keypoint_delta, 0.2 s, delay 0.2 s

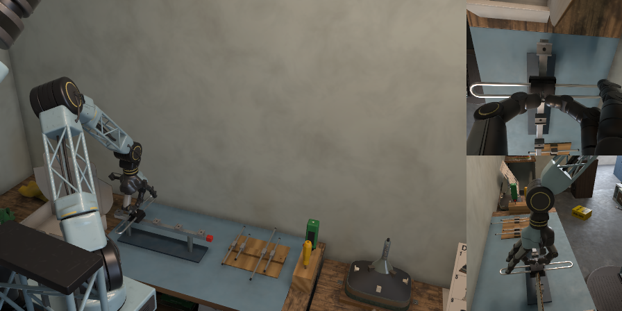R -379 1106 1614, 2 100 7, 34 -7 94, 5, tips 0 -17 158, 30 105 171, 0 11 160, -30 105 171. Camera 2048, 1 47 88, 100 -2 0

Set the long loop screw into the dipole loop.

R500506500502499506499500497t500502499i500500500m500497498r500500500
